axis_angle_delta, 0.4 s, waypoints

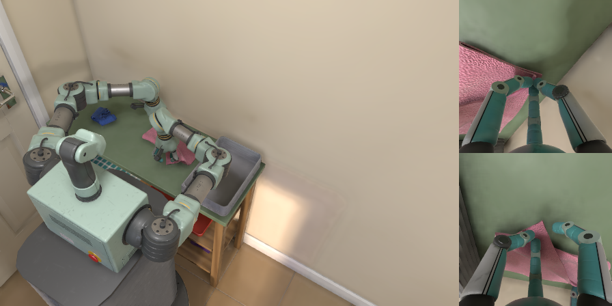R 477 77 25, 6 -7 -100, 29 96 -4, 24, tips 0 -10 147, 34 20 146, -9 5 147. L 620 236 28, 23 1 -97, 48 87 12, 0, tips 0 4 149, 11 -7 145, -3 -6 149. Base. Camera -315 -561 1388, 55 26 -79, 51 -86 7

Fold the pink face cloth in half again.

right position: 0.0 0.0 -1.1; rotation: 0.52 -0.43 0.74 0.3; gripper: 2.4; thumb: 0.0 0.0 0.0; index: 0.0 0.0 0.0; middle: 0.0 0.0 0.0
left position: 0.0 0.0 0.0; rotation: -0.50 0.84 0.18 0.2; gripper: 0.4; thumb: 0.0 -1.6 -0.9; index: -1.1 0.7 -0.7; middle: 1.8 1.5 -1.3
base: 0.0 0.0 0.0
